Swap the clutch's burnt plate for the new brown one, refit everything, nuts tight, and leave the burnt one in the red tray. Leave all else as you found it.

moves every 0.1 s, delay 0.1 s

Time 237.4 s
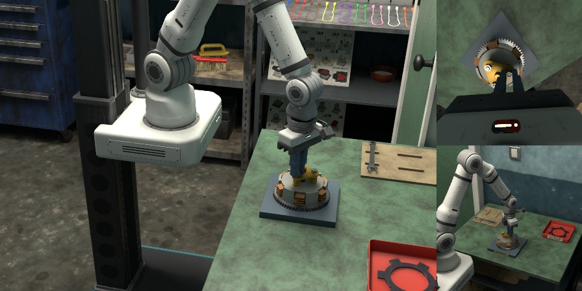C529 R550697565500600500423500436012e506567602

hold
R500500500500515500500
R500500500500531500500
R500500500500546500500
R500500500500555500500
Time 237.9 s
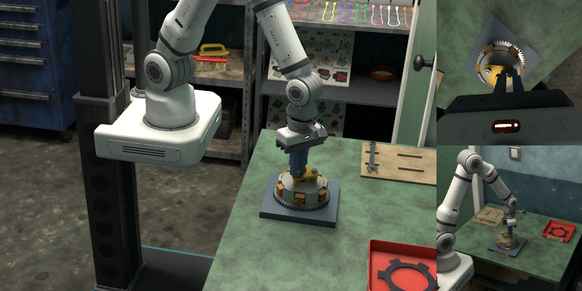C529 R550697565500600500408500460012e506567602

R500500500500560500500
R499500500500560500500
R499500500500560500500
R499500500500561500500
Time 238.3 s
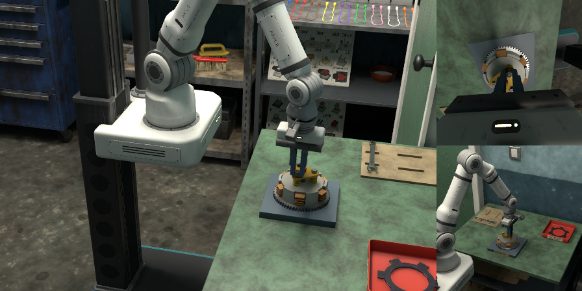C529 R550697565500600500409501541012e506567602

R499500500500561500500
R499500500500561500500
R499500500500561501500
R499500500500561501500
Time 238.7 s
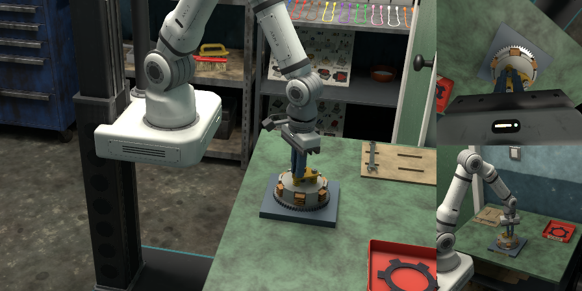C529 R550697565501600500472500596012e506567602

R499500500500560500500
R499500500500560500500
R499500500500561500500
R499500501500561500500
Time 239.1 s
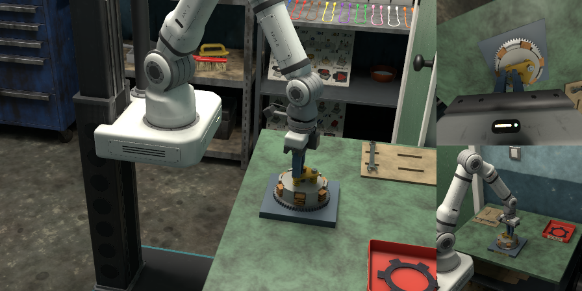C529 R550697565500600500553500585012e506567602

R499500501500561500500
R499500501500560500500
R499500501500560500500
R499500501500561500500
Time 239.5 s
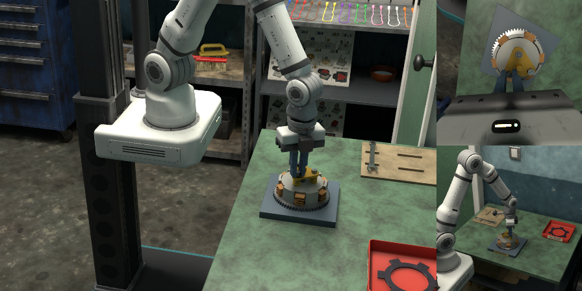C529 R550698565500600500599500515012e506567602

R500500501500561500500
R500500501501561500500
R500500501500561500500
R500500501500559500500
